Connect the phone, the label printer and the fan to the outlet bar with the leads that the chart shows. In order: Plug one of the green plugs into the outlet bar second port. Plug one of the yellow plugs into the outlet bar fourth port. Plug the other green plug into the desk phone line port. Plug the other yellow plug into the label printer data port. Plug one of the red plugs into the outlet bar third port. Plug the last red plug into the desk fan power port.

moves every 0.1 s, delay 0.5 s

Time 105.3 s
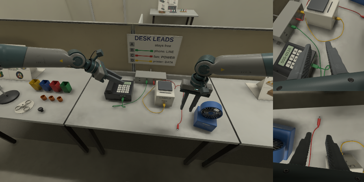C546 R569636350497600492405500531035e635540307 L481616386566570526537500407035e370542322

R500527498e495513505
R500517499
hold
hold
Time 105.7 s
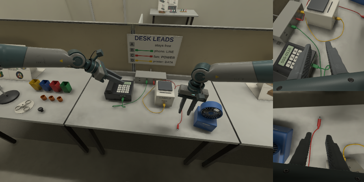C546 R569647350497600491405500530035e634546309 L481616386566570526537500407035e370542322

hold
hold
R499508496500500500491
R498516493
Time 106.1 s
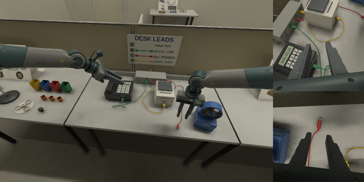C546 R569655350497600491405500530035e632551310 L481617386566570526537500407035e370542322

R497527489
R496534487
R497536488
R497535490
R498531493
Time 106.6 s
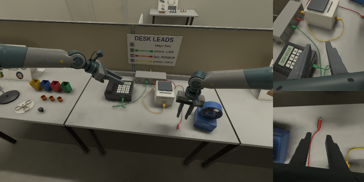C546 R569657350497600492405500530026e632553310 L481617386566570526537500407035e370542323

R499527496
R500523497
R500519498
R500513498
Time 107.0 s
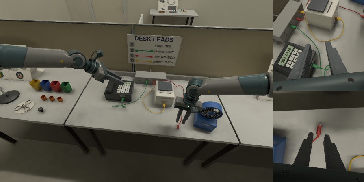C546 R568666346497600491405500530026e631558311 L481617386566570526537500407035e370542322

hold
hold
hold
R500501499500500499474
